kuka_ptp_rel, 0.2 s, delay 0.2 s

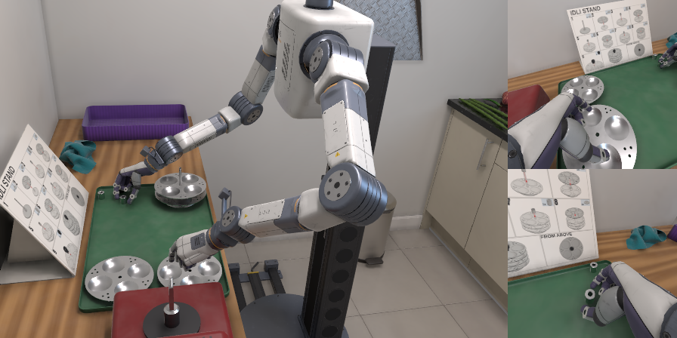R joints 14 19 -37 76 -11 -40 96, 590 -153 22, 32 42 -85, 80 -59 0, 22, tips 15 21 125, 15 72 125, 6 43 74, -10 41 66, -21 39 60. L joints 16 65 -69 107 -6 -20 105, 399 232 68, 1 -46 -89, -100 -3 0, 54, tips 15 0 125, 15 -94 125, 6 -44 74, -10 -40 66, -21 -39 59. Torso joints 878. Base. Camera 466 1201 862, -20 -86 -48, -98 19 6

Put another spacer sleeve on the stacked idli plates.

R: GRIP(8.2)
R: SET_thumb({thumb_x 0.1, thumb_y 3.4, thumb_z 0.0})
R: SET_index({index_x 0.1, index_y -5.9, index_z -0.1})
L: GRIP(54.7)
